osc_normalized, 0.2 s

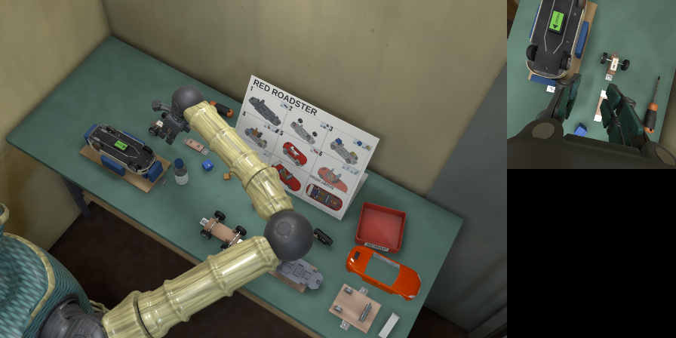R 715 -27 903, 4 37 -93, 100 -8 1, 45. Camera -39 -687 2355, 45 22 -87, 47 -88 1

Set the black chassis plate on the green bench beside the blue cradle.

[-0.208, 0.269, 0.030, 0.286, -0.020, -0.003, 0.20]
